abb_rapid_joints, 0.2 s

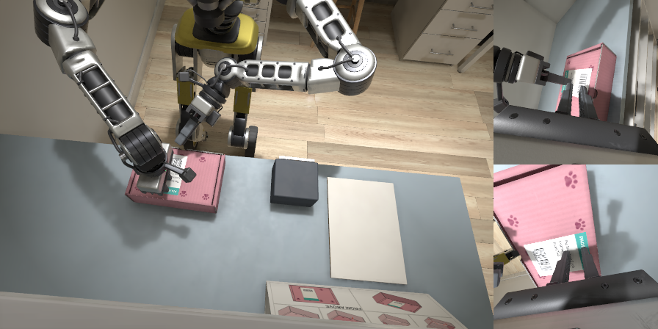R joints 100 2 -118 56 114 -74 -43, 547 -22 906, 1 0 -100, 100 1 1, 22. L joints 88 35 -111 130 8 -60 20, 437 0 944, 73 -49 -47, -54 0 -84, 13. Torso joints 387. Base. Camera 759 180 1586, -40 0 -92, -13 99 5
T_ROB_R: MoveAbsJ [100.1,2.2,-117.7,55.6,114.4,-74.0,-42.9], vmax, fine, tool0;
T_ROB_R: g_MoveTo 22.2;
T_ROB_L: MoveAbsJ [87.7,35.3,-110.6,130.3,8.2,-59.9,19.5], vmax, fine, tool0;
T_ROB_L: g_MoveTo 13.3;
Set_torso [387.4];
Set_base [0.0,0.0,0.0];

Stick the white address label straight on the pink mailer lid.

T_ROB_R: MoveAbsJ [99.6,2.0,-117.7,54.9,114.5,-74.0,-43.4], vmax, fine, tool0;
T_ROB_R: g_MoveTo 22.5;
T_ROB_L: MoveAbsJ [97.6,37.5,-109.4,129.7,30.8,-52.1,15.6], vmax, fine, tool0;
T_ROB_L: g_MoveTo 20.3;
Set_torso [386.4];
Set_base [0.2,-0.1,0.0];
